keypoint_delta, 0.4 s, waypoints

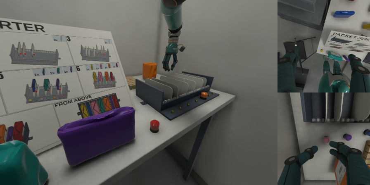R 206 105 628, 1 100 0, -83 0 -56, 30, tips 0 -24 145, 12 23 146, -12 23 147. L -404 -157 74, 0 100 0, 71 0 71, 126, tips 0 75 145, 12 -74 147, -12 -74 147. Base. Head -45 24. Camera 200, 0 41 91, 100 0 0

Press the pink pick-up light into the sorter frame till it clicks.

R501520500495500499502500505t500500500i500500500m500500500 L500500499 B500500500
